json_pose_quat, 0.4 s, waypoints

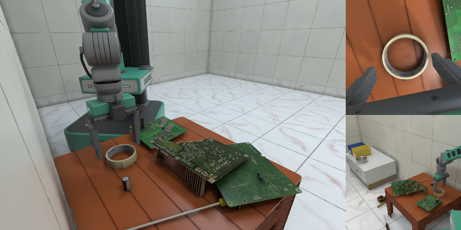R 550 217 398, 0 0 -100, -70 72 0, 99. Camera 962 421 686, -91 -10 -41, -10 99 -2
{"arm": {"position": [0.550, 0.217, 0.398], "rotation": [0.002, -0.375, 0.927, 0.000], "gripper": 0.099}}

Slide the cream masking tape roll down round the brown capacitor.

{"arm": {"position": [0.541, 0.217, 0.366], "rotation": [0.000, -0.375, 0.927, 0.000], "gripper": 0.096}}
